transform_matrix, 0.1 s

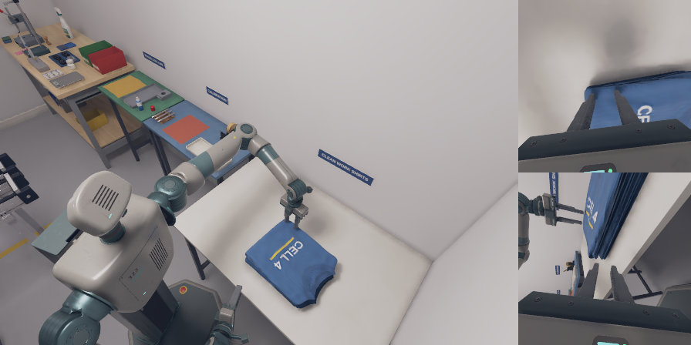R 366 120 89, -8 92 -39, 4 -39 -92, 28. L 484 506 102, 0 0 -100, 91 -42 0, 46. Base. Camera 586 -242 1276, -23 63 -74, 94 34 0
right matrix: 0.996 0.043 -0.082 0.366 0.092 -0.390 0.916 0.120 0.007 -0.920 -0.392 0.089; gripper: 0.028
left matrix: 0.420 0.907 0.003 0.484 0.907 -0.420 -0.002 0.506 -0.001 0.004 -1.000 0.102; gripper: 0.046
base: 0.000 0.000 0.000

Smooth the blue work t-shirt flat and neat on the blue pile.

right matrix: 0.996 0.043 -0.082 0.366 0.092 -0.390 0.916 0.120 0.008 -0.920 -0.392 0.089
left matrix: 0.420 0.908 0.002 0.483 0.908 -0.420 -0.001 0.506 0.000 0.003 -1.000 0.116
